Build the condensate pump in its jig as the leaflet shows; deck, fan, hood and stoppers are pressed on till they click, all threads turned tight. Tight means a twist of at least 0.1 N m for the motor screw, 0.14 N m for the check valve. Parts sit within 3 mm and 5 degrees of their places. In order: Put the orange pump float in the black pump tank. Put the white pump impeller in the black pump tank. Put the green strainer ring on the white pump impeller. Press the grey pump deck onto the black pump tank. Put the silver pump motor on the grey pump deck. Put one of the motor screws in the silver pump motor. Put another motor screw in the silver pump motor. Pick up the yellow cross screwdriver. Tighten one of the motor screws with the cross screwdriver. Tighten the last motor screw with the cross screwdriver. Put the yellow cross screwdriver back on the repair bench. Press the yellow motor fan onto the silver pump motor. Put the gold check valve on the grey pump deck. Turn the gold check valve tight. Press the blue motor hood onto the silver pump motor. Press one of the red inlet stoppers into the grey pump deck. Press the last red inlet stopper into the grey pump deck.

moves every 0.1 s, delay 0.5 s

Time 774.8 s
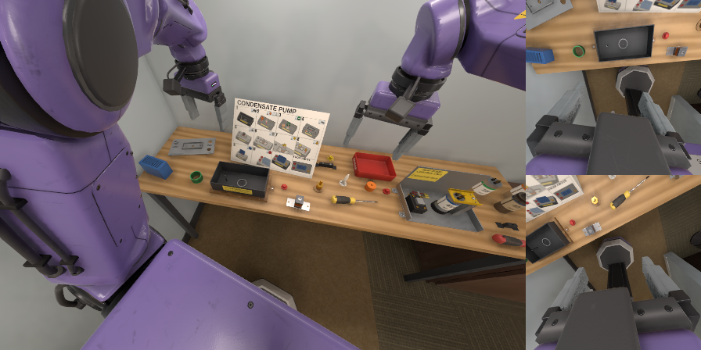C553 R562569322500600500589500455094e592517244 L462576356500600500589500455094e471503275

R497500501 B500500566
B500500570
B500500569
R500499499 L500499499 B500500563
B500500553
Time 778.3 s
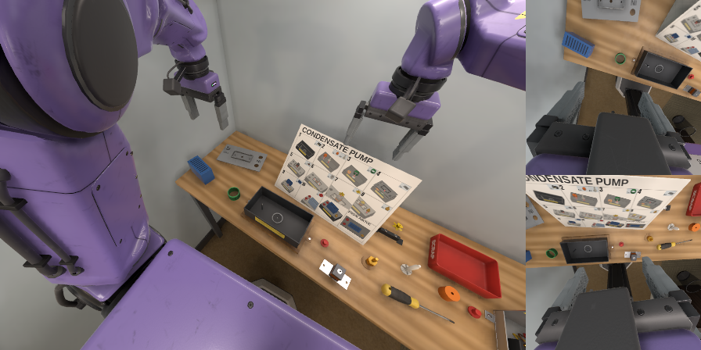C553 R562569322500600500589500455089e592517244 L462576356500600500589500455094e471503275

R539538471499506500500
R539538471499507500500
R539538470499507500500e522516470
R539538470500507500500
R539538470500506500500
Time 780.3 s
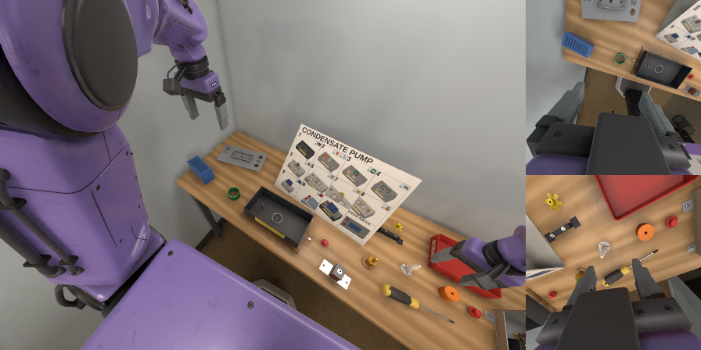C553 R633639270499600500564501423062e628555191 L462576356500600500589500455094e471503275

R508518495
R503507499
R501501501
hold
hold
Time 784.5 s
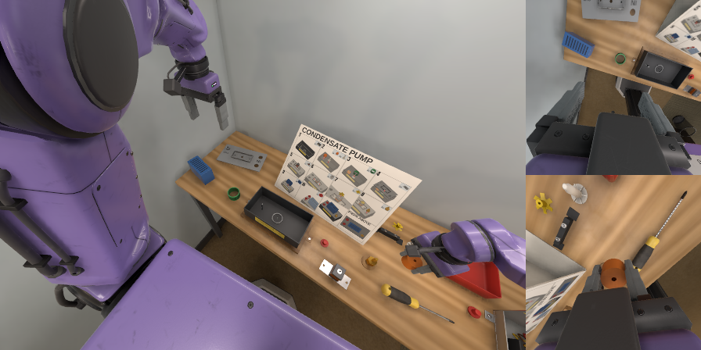C553 R610644278501600500520499402038e629553205 L462576356500600500589500455094e471503275

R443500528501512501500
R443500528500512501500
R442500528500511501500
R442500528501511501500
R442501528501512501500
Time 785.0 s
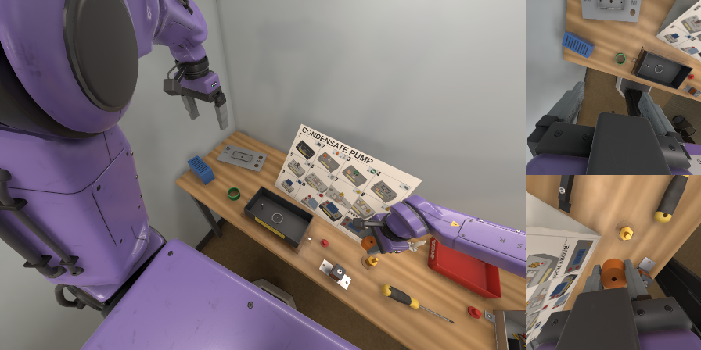C553 R583644291501600500501500400038e624548231 L462576356500600500589500455094e471503275

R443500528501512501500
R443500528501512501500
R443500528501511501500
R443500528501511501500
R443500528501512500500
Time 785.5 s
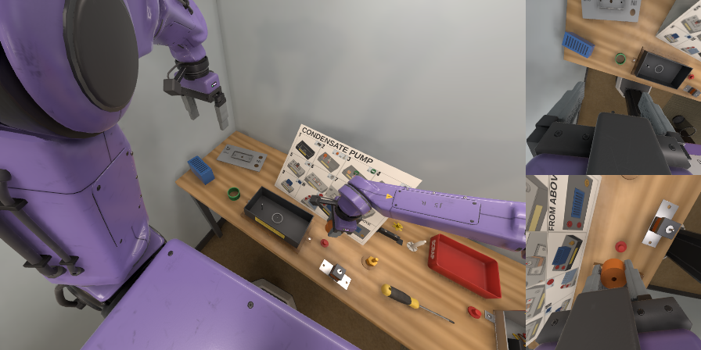C553 R557644304501600499483500402038e610549254 L462576356500600500589500455094e471503275

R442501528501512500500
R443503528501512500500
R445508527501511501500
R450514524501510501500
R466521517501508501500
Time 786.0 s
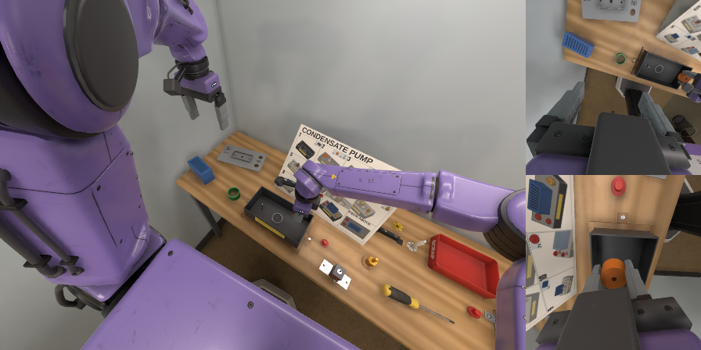C553 R530644317501600500465500406038e591554271 L462576356500600500589500455094e471503275

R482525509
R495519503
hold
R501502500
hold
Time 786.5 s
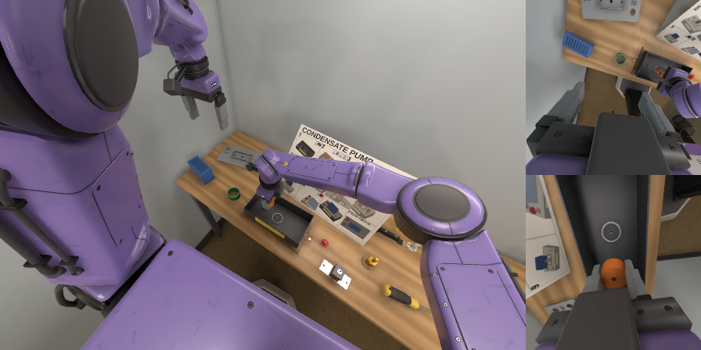C553 R505647329501600499448500415038e565563280 L462577356500600500589500455094e471503275

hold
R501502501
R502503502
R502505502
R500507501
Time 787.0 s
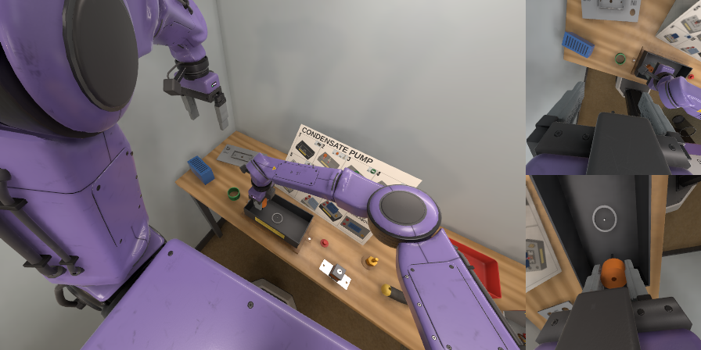C553 R500653332500600500445500417038e559569280 L462576356500600500589500455094e471503275

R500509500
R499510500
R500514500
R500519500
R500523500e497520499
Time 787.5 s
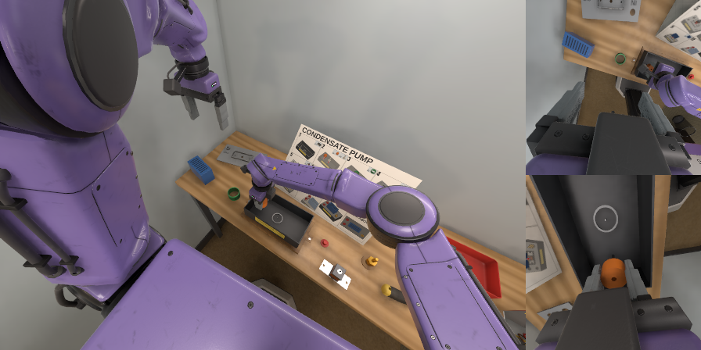C553 R501655332500600500445500417038e559570280 L462577356500600500589500455094e471503275

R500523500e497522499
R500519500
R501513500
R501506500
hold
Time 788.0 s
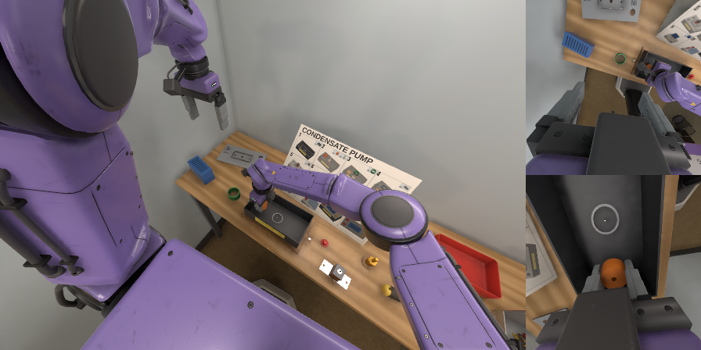C553 R501661332500600500445500417038e558574280 L462576356500600500589500455094e471503275

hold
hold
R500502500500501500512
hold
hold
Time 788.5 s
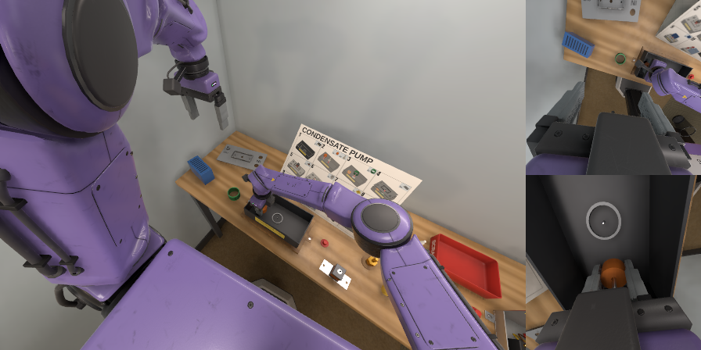C553 R501668333500600500445500417038e557580280 L462576356500600500589500455094e471503275

R500500500
hold
hold
hold
R500485500
R500469500
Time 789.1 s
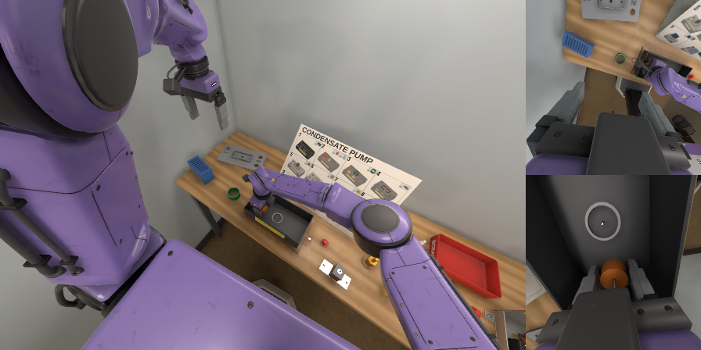C553 R501669333500600500444500417050e557581280 L462576356500600500589500455094e471503275

R500453500500499500500
R503446498
R518448495499496499500
R535456491499493499490
R549466487499490500500
R555472485499490500500
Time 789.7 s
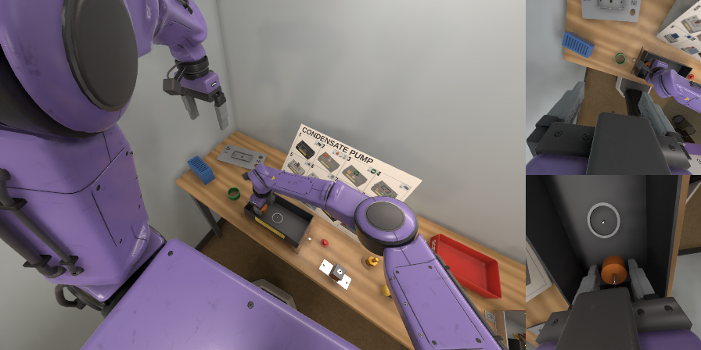C553 R501664333500600501444500417050e559577280 L462576356500600500589500455094e471503275

R557476484499490500500
R557478484499491500500
R557479484499490500500
R558479484499490500500
R558480484499490499500
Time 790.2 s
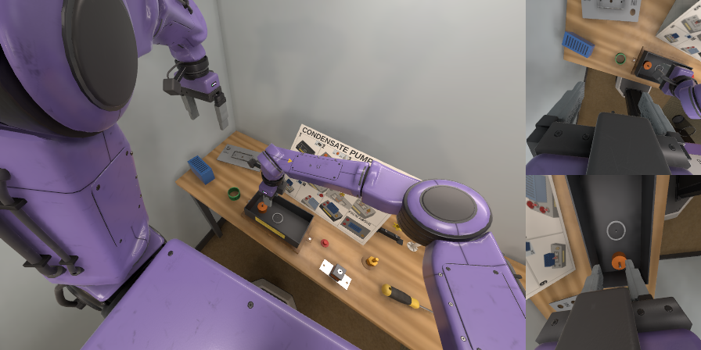C553 R511642330501600501451501413040e573561278 L462576356500600500589500455094e471503275

R558480484499491499500
R558479485499491499500
R558479485499491500500
R558479484499490500500
R558479484499490500500
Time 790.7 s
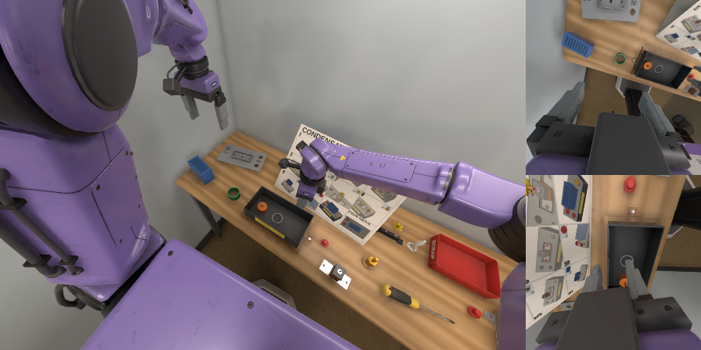C553 R538631323500600501466501406040e596552267 L462576356500600500589500455094e471503275

R558479484499490499500
R558479484499490499500
R558480484499490499500
R558480484499491500500
R558479485499491500500
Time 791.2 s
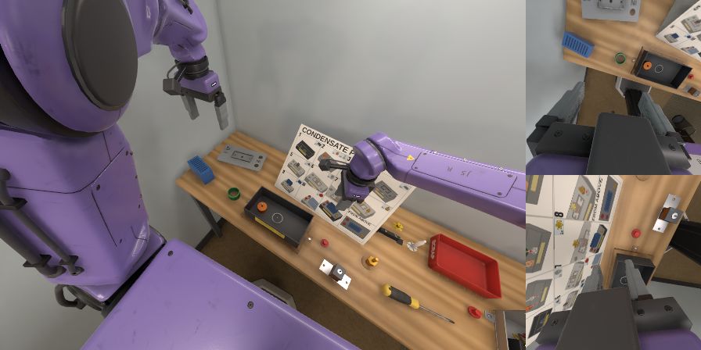C553 R565621316500600501480501402040e613546249 L462576356500600500589500455094e471503275

R558479485499491500500
R558479484499490499500
R559480484499490499500
R559484484499490499500
R558492485499490499500
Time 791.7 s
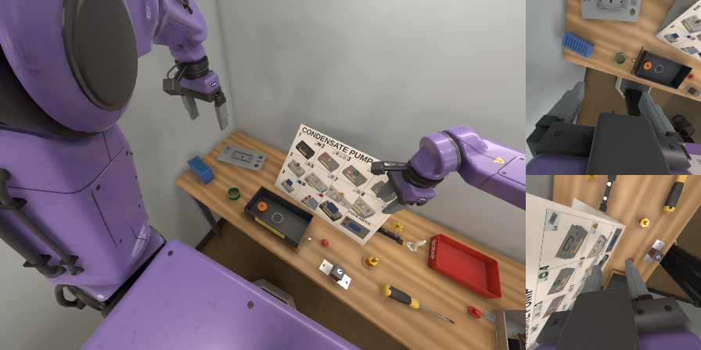C553 R591611309500600501497501400040e622543231 L462576356500600500589500455094e471503275

R553511486499491499500
R546531488499491499500
R535549490499491500500
R524557493500490500500
R515561496500490500500
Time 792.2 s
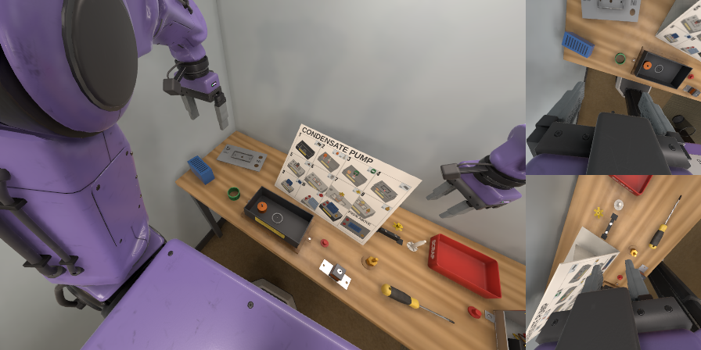C553 R618601302500600501512501401040e625542218 L462576356500600500589500455094e471503275

R510561497500490499500
R507561498500491499500
R504559498500491499500
R502551499500493500500
R501540499501494500500
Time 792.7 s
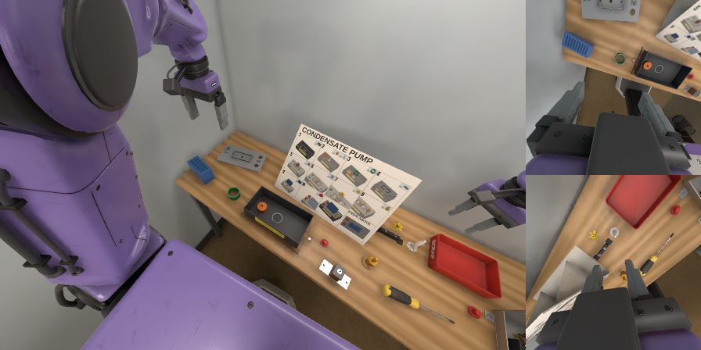C553 R638616296500600500528500404040e628549214 L462576356500600500589500455094e471503275

R501524500
hold
hold
hold
R499509499
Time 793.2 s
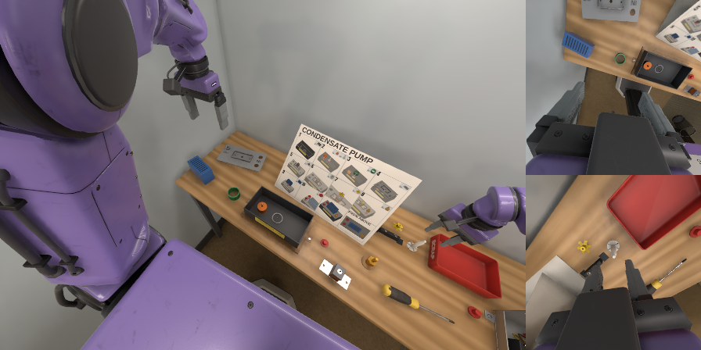C553 R641643295500600499542499409040e629558219 L462576356500600500589500455094e471503275

R499518498
R499526498
R500526499
R500523500
R500517500
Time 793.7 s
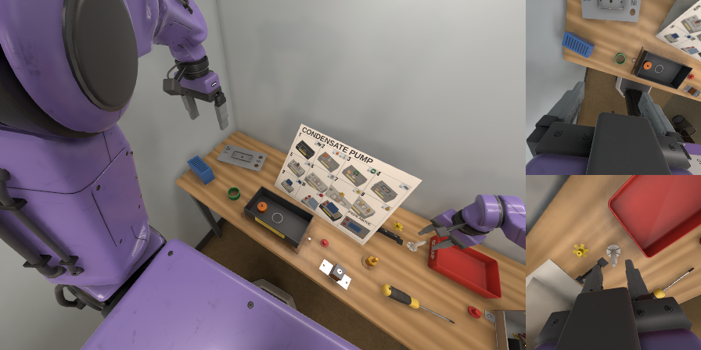C553 R641649296500600500544500410040e630560220 L462576356500600500589500455094e471503275

R500509500
hold
hold
R499500500500500500460
hold
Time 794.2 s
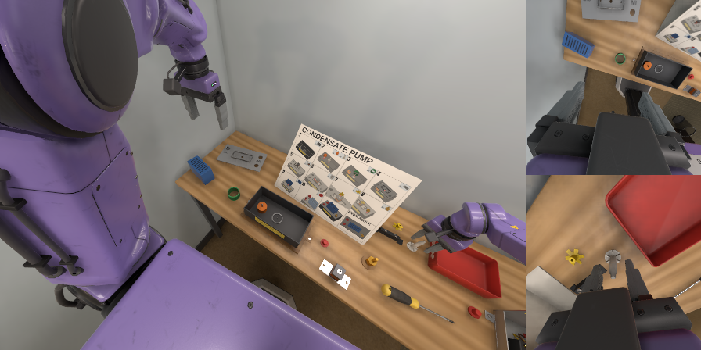C553 R641660295500600500544500410040e630564222 L462576356500600500589500455094e471503275

hold
R500500500
hold
hold
R500486500
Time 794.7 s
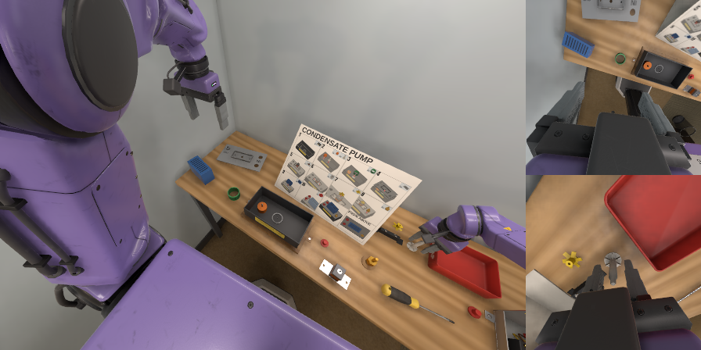C553 R641662295500600500544500410022e630565223 L462576356500600500589500455094e471503275

R499470500
R498453501
R497445500
R495440501
R493439501
R489440503
R483442504
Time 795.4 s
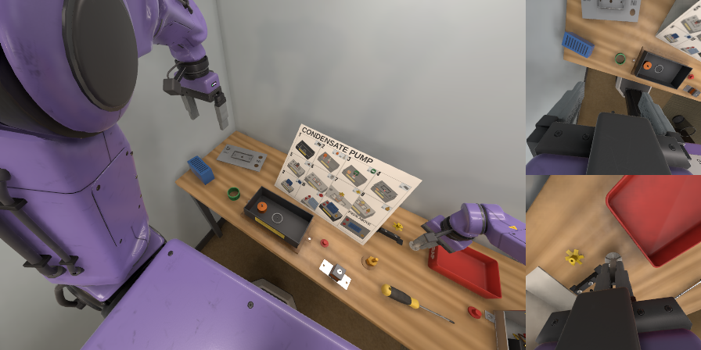C553 R641657295500600500544500410011e630563221 L462576356500600500589500455094e471503275

R474446506
R465453507
R454470510
R447487512
R442502513
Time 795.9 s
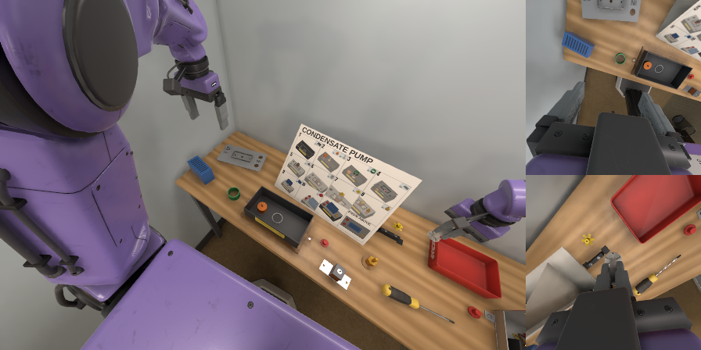C553 R638630296500600501544500410011e629553215 L462576356500600500589500455094e471503275

R442510513e496500522
R441514512
R441515513
R441514513
R441514513
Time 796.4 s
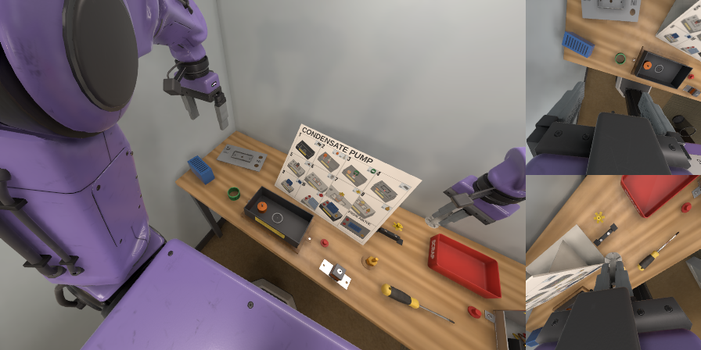C553 R621612300501600500544500410011e626545217 L462576356500600500589500455094e471503275

R441514513
R441515512
R441514513
R441514513
R441514513
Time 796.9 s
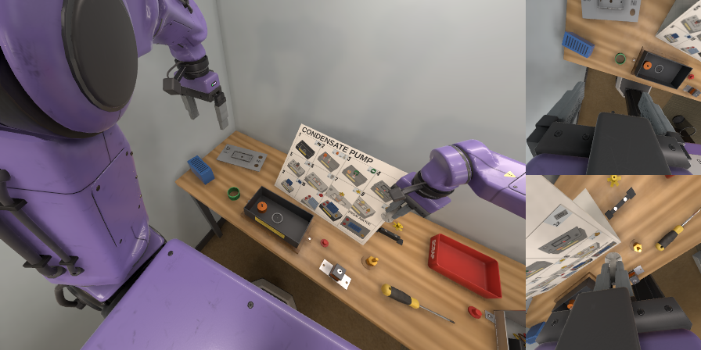C553 R593618305501600499544499410011e623544230 L462576356500600500589500455094e471503275

R440515513
R440514513
R441514513
R441514513
R441516513
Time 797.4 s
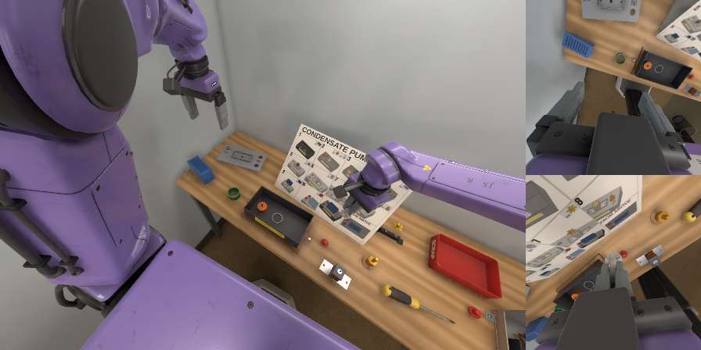C553 R566624311501600499544499410011e614545247 L462576356500600500589500455094e471503275

R442519513
R446524513
R460536509
R475545506
R490545503
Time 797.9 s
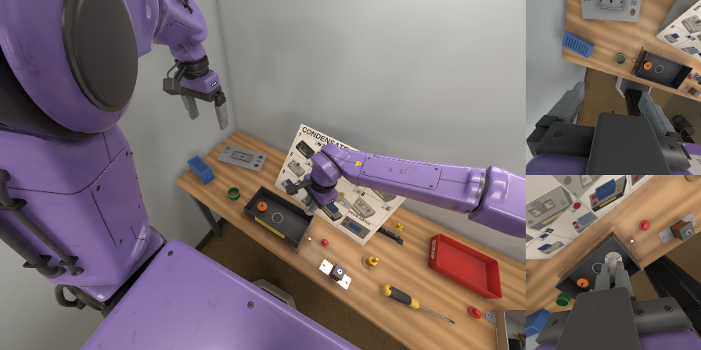C553 R538631317501600499544499410011e598549265 L462576356500600500589500455094e471503275

R497537501
R501522500
R500509500
hold
hold
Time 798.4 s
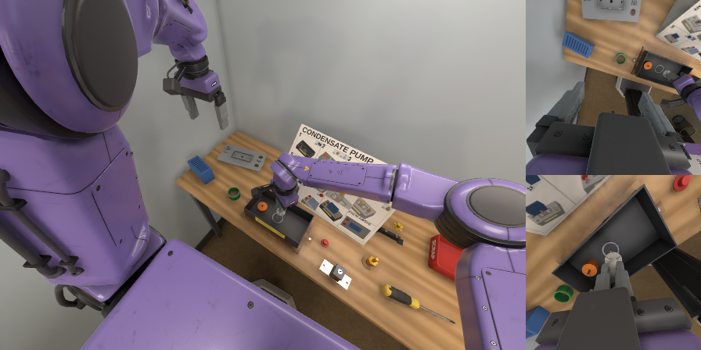C553 R517645321501600499544499410011e580559276 L462576356500600500589500455094e472503275

hold
R500502501
R500504501
R500506501
R500507500
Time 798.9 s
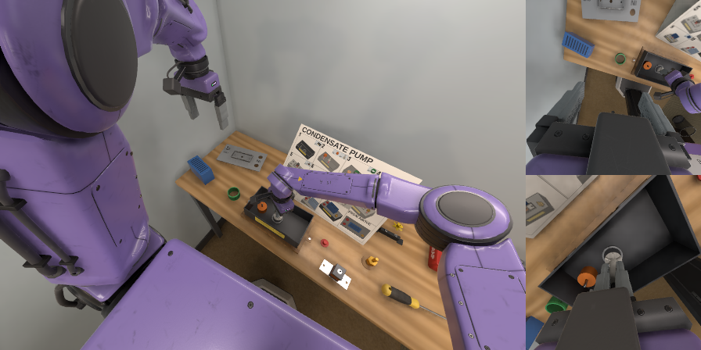C553 R516654322500600500544500410011e578565278 L462576356500600500589500455094e471503275

R500509500
R500510500
R500511500
R500510500
R500507500
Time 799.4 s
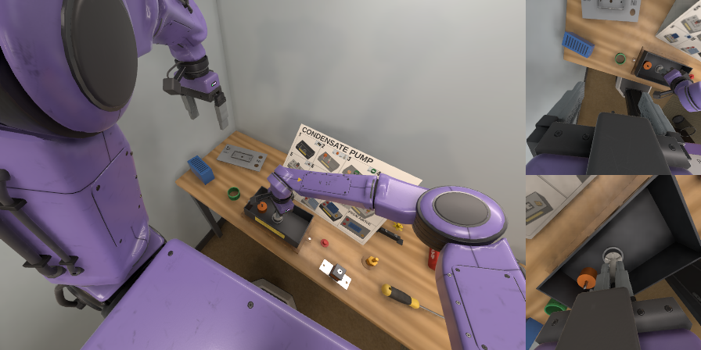C553 R516656322500600500544500410011e578566278 L462576356500600500589500455094e471503275

hold
hold
R500501500500500500515
hold
hold
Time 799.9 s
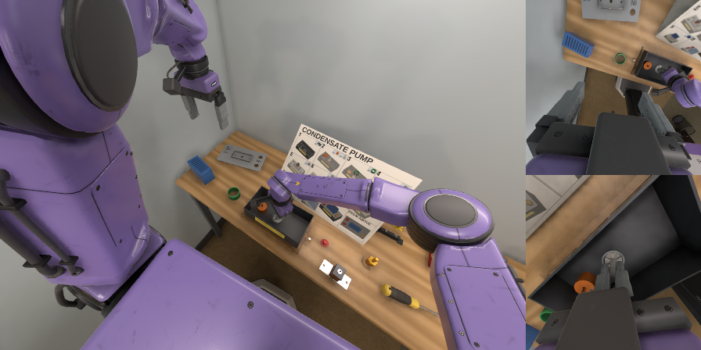C553 R516661322500600500544500410011e577569278 L462576356500600500589500455094e471503275

hold
R500500499
hold
hold
hold
R500486500 L501515499500505500489
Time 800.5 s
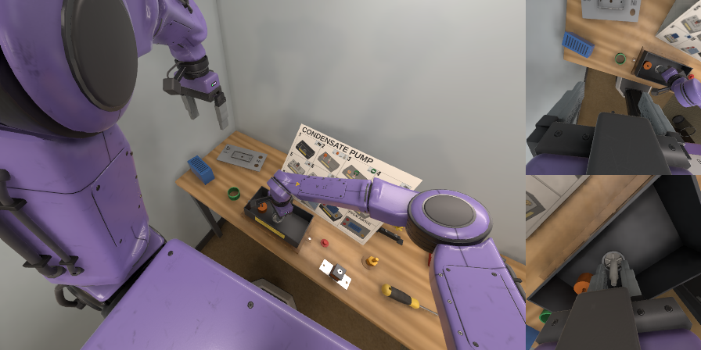C553 R516661322500600500544500410026e577569278 L462576356500600500589500455094e471503275

R501472500 L502531497500511500500
R506457498500502500500 L504547496500517500500
R513454493500505500500 L505555495500520500500
R527461486500507500500 L505559495500522500500e501504519
R541473479500509500500 L505561494501522500500e501506523
R550485475499510500500 L506561494501522500500e499508527
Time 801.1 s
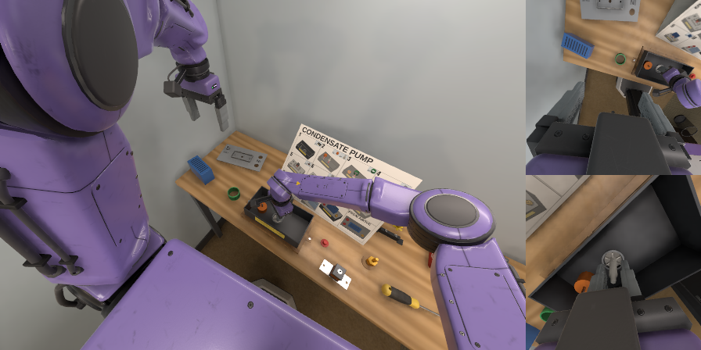C553 R516658322500600500544500410026e577568278 L462579356500600500588500452083e471503275

R553493473499510500500 L506561494501522500500e496510531
R553498473499510500500 L505561495501523500500e496513534
R553500473499510500500 L504561495501523500500
R553501473499510499500 L504561495500522500500
R554501472499510499500 L505560495500522500500
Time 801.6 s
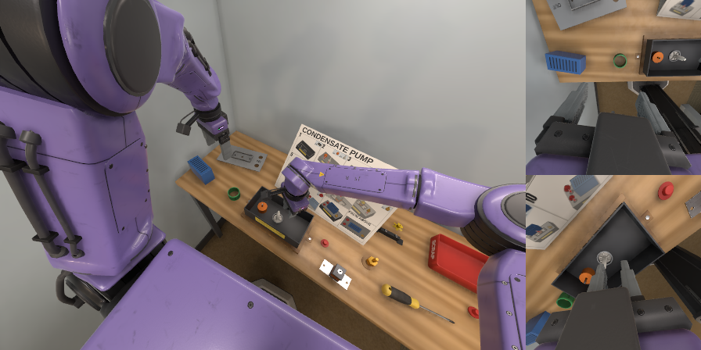C553 R527641316500600501535501406026e589556272 L464606354500600499567500426083e471505283

R554501472499510499500 L505560495501522500500
R554501473499510500500 L505559495501521499500
R553501473499510500500 L504551496501518499500
R551501474499509500500 L503539497501514500500
R543500478499508499500 L502522498501509500500
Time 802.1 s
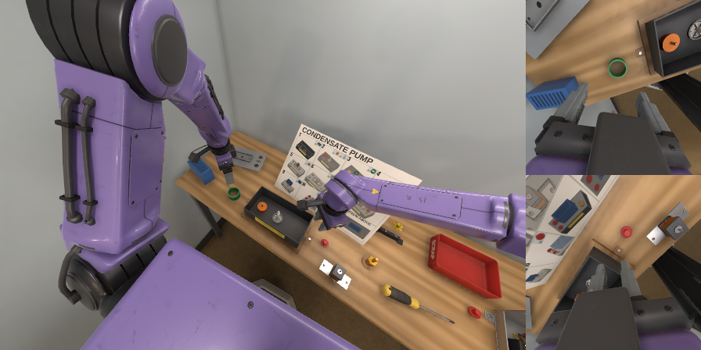C553 R552640304500600501520501402026e609552256 L467635351500600499536499407083e469511300

R533500482499506499500
R519501489
hold
hold
hold
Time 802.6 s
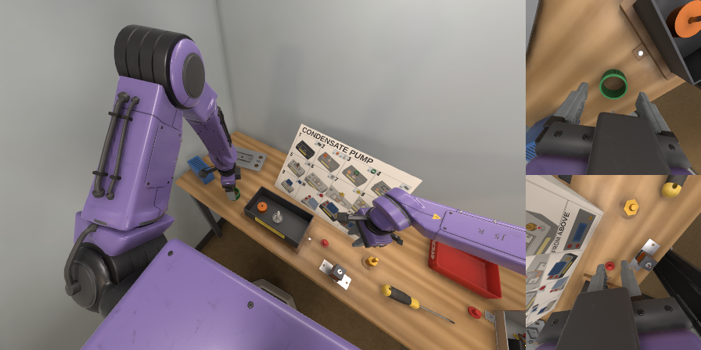C553 R576640292499600501505501400026e624551234 L468659349500600499507499400083e466525317

R500500500500501500500
hold
hold
L500509501
L500518501
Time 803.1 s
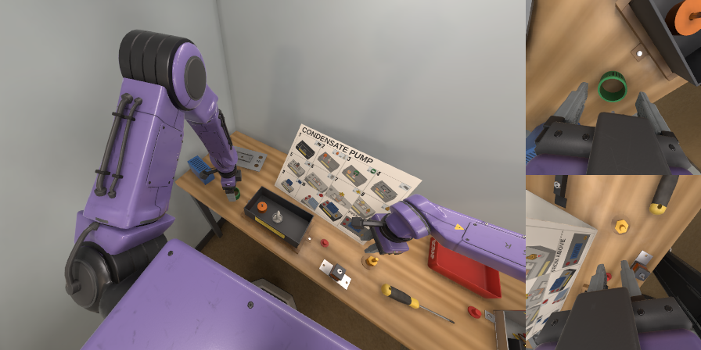C553 R583641288500600500501500400026e627552225 L469660349500600500506500400083e466527318

L500522501
L500518500
L500511500
hold
hold
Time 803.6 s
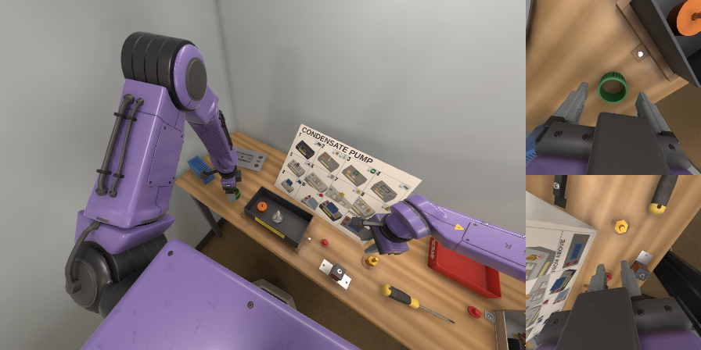C553 R583641289500600500500500400026e627552226 L469662350500600500506500400083e466527319

hold
L500499500500500500460
L500500500500500500460
L500500500500500500460
L500500500500500500460
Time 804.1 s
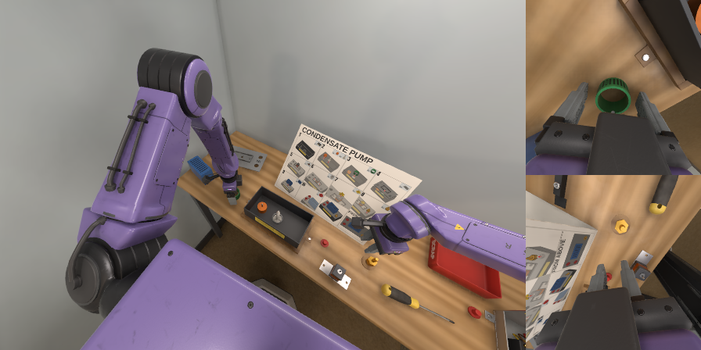C553 R583641288500600500500500400026e627552225 L469668350500600500506500400083e466533323

L500500500500500500490
L500500500500500500490
L500500500500500500490
hold
hold
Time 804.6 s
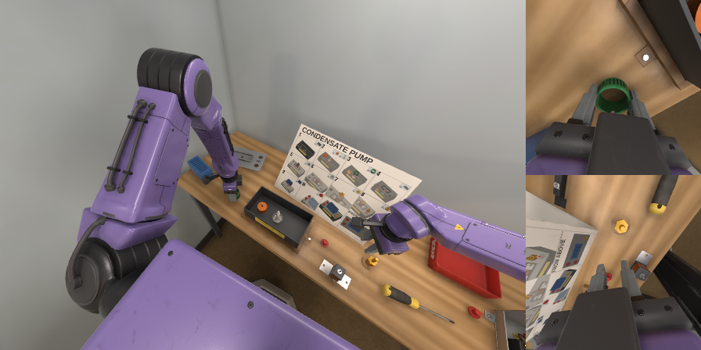C553 R583641288500600500500500400026e627552225 L469668350500600500506500400051e466533323

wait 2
L501486500500506500500
L502471499500513500500
L507457496500523500500e500466474
L513452491500530501500
L523454486500535501500
L531461481500536500500
L539474477499536500500
L544484474499536500500
L548493471499536500500
